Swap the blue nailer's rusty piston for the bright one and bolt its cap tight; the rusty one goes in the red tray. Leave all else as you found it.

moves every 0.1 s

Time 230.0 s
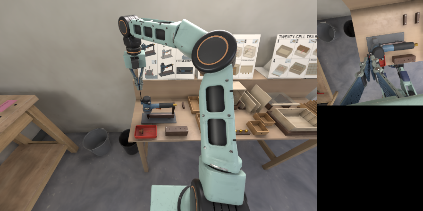C544 R470592382500600500599500514003e532529320

R501501500500525500500
R502501500500550500500
R503501499500559500500
R502501498501559499500
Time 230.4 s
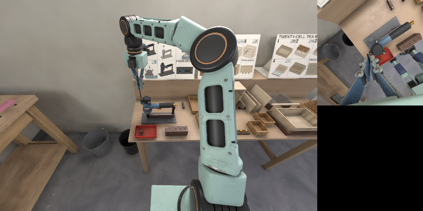C544 R471592382500600500590500457003e530526317

R501501497501559499500
R501501497500560500500
R500501497500561500500e494494493
R499501497500559500500
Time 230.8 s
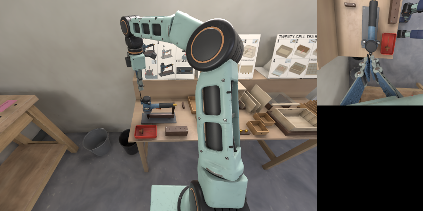C544 R472592381500600500523500403003e527522312

R499501497500559500500
R498501497500559500500
R497501498500559500500
R497501498501560500500
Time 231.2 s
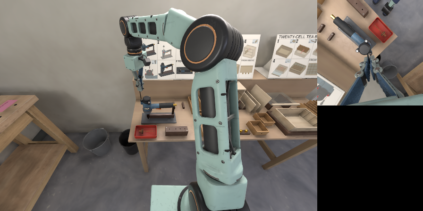C544 R471592380501600500440500420003e523520309

R497501499501560500500
R497501500501560500500
R497501501501560500500
R497501501501559500500
